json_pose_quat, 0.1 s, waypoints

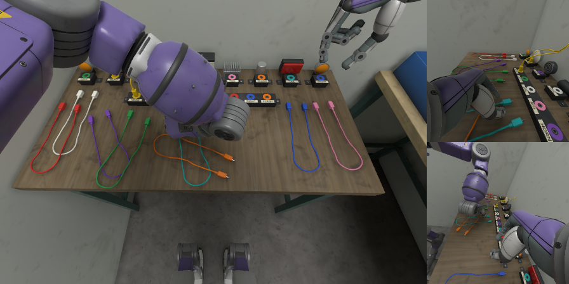R 450 -232 265, -23 11 -97, 42 91 0, 14, tips 15 26 124, 15 67 125, 6 44 74, -10 41 66. L 463 96 47, 59 12 -80, 21 -98 0, 14, tips 15 -26 124, 15 -68 126, 6 -43 74, -10 -41 65. Base. Head 0 62. Camera 154 0 484, 47 0 -88, 0 -100 0
{"right": {"position": [0.450, -0.232, 0.265], "rotation": [0.125, -0.214, -0.968, -0.027], "gripper": 0.014, "thumb": [0.015, 0.026, 0.124], "index": [0.015, 0.067, 0.125], "middle": [0.006, 0.044, 0.074], "ring": [-0.010, 0.041, 0.066]}, "left": {"position": [0.463, 0.096, 0.047], "rotation": [0.033, -0.944, -0.098, -0.314], "gripper": 0.014, "thumb": [0.015, -0.026, 0.124], "index": [0.015, -0.068, 0.126], "middle": [0.006, -0.043, 0.074], "ring": [-0.010, -0.041, 0.065]}, "base": [0.000, 0.000, 0.000], "head": [0.001, 1.080]}

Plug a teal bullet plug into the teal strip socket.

{"right": {"middle": [0.006, 0.044, 0.075], "ring": [-0.010, 0.040, 0.066]}, "left": {"position": [0.467, 0.100, 0.043], "rotation": [0.032, -0.944, -0.102, -0.312], "thumb": [0.014, -0.026, 0.124], "index": [0.015, -0.067, 0.126], "middle": [0.006, -0.044, 0.074]}}
